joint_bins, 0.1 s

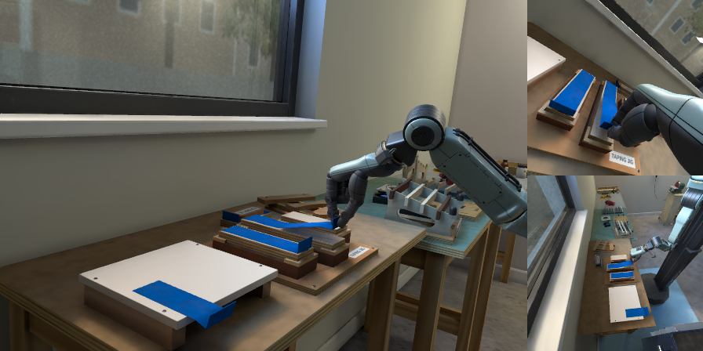R joints -27 -8 135 -28 -91 33, 476 104 58, 12 -3 -99, 96 -27 13, 0, tips 20 50 148, 23 64 150, 8 54 75, -14 52 67. Torso joints 822. Base. Camera 162 986 304, 49 -85 -18, -86 -51 8

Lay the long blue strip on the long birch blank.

129 127 125 130 128 128 0 128 128 128 128 128 128 128 128 128 128 128 128 128 128 128 128
